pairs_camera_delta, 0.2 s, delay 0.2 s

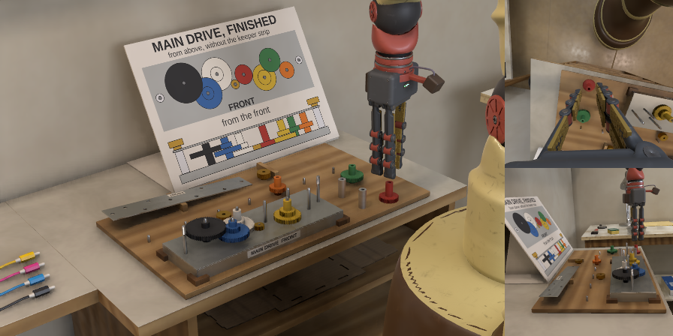R 248 -12 1511, 4 90 43, -63 35 -69, 31. Camera 732, -3 -90 -43

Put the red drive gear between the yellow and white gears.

position x=+1 y=+21 z=+11
